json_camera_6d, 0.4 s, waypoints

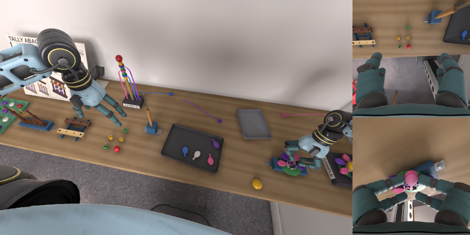R 475 176 618, -20 74 65, 76 53 -37, 20, tips 19 -18 109, 19 19 109, -19 15 108, -19 -15 108. L -240 -10 496, 0 57 82, 97 20 -14, 112, tips 19 66 131, 19 -66 131, -19 -66 131, -19 66 131. Base. Camera 645, 0 -57 -82
{"right": {"position": [0.475, 0.176, 0.618], "rotation": [0.615, -0.418, 0.669, 0.762, 0.532, -0.368], "gripper": 0.020, "thumb": [0.019, -0.018, 0.109], "index": [0.019, 0.019, 0.109], "middle": [-0.019, 0.015, 0.108], "ring": [-0.019, -0.015, 0.108]}, "left": {"position": [-0.240, -0.010, 0.496], "rotation": [0.245, -0.794, 0.556, 0.970, 0.200, -0.141], "gripper": 0.112, "thumb": [0.019, 0.066, 0.131], "index": [0.019, -0.066, 0.131], "middle": [-0.019, -0.066, 0.131], "ring": [-0.019, 0.066, 0.131]}, "base": [0.000, 0.000, 0.000]}

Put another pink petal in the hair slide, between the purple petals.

{"right": {"position": [0.475, 0.179, 0.623], "rotation": [0.615, -0.418, 0.669, 0.762, 0.532, -0.368], "gripper": 0.017, "thumb": [0.019, -0.016, 0.109], "index": [0.019, 0.016, 0.109], "middle": [-0.019, 0.016, 0.108], "ring": [-0.019, -0.016, 0.108]}, "left": {"position": [-0.241, -0.010, 0.496], "rotation": [0.245, -0.795, 0.556, 0.970, 0.200, -0.141], "gripper": 0.112, "thumb": [0.019, 0.066, 0.131], "index": [0.019, -0.066, 0.131], "middle": [-0.019, -0.066, 0.131], "ring": [-0.019, 0.066, 0.131]}, "base": [0.000, 0.000, 0.000]}
